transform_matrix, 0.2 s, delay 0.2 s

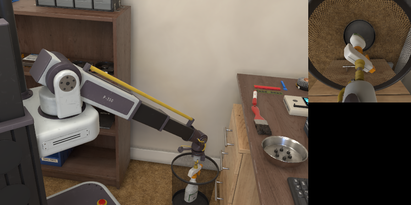R 731 -33 286, 0 0 -100, 54 84 0, 0. Camera -267 -952 1393, 53 70 -47, 81 -59 4
matrix: -0.840 0.543 0.002 0.731 0.543 0.840 -0.003 -0.033 -0.003 -0.001 -1.000 0.286; gripper: 0.000

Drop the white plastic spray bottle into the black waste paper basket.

matrix: -0.839 0.544 0.001 0.731 0.544 0.839 -0.003 -0.033 -0.002 -0.002 -1.000 0.287; gripper: 0.040
